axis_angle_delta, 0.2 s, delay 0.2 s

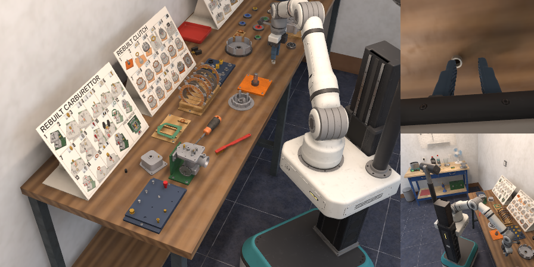R -174 -631 886, -1 -1 -100, -83 -55 1, 30. Base. Camera 1066 941 2119, -36 -66 -66, -88 47 0

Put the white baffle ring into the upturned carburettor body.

position: 1.3 1.1 -1.0
base: 0.0 0.0 0.0
